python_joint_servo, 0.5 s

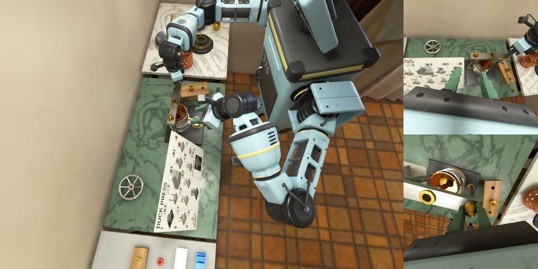R joints 95 18 -84 81 -95 94 44, 508 -69 1038, 0 0 -100, 31 -95 0, 26. L joints 100 63 -68 135 -105 78 49, 423 202 1198, 60 -28 -75, -42 -91 0, 42. Torso joints 508. Base. Camera 427 522 1801, -3 -37 -93, -100 8 0
right.servo_j([1.666, 0.313, -1.464, 1.408, -1.659, 1.639, 0.776])
right.gripper.move(0.026)
left.servo_j([1.752, 1.097, -1.185, 2.355, -1.830, 1.354, 0.847])
left.gripper.move(0.042)
torso.move(0.508)
base.move(0.000, 0.000, 0.000)

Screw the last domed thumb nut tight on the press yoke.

right.servo_j([1.643, 0.310, -1.430, 1.411, -1.686, 1.663, 1.909])
right.gripper.move(0.023)
left.servo_j([1.751, 1.098, -1.184, 2.356, -1.829, 1.353, 0.847])
